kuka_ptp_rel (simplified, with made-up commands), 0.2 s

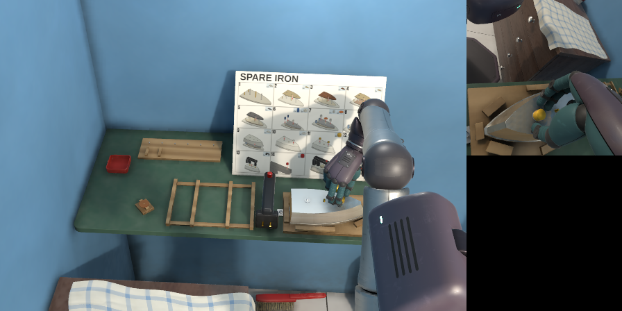R joints 42 34 -8 77 25 101 -148, 390 -274 922, 0 -1 -100, -10 100 -1, 27, tips 15 26 124, 23 68 125, 7 68 125, -10 40 65, -22 40 57. Torso joints 546. Base. Camera -202 623 2014, 56 -48 -67, -66 -75 0

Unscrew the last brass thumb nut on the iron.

PTP_REL {A1 0.09, A2 -4.83, A3 -4.08, A4 7.82, A5 8.85, A6 -10.06, A7 13.61}
SET_ring({ring_x 0.0, ring_y 0.1, ring_z 1.4})
SET_little({little_x -0.2, little_y 0.0, little_z 1.5})
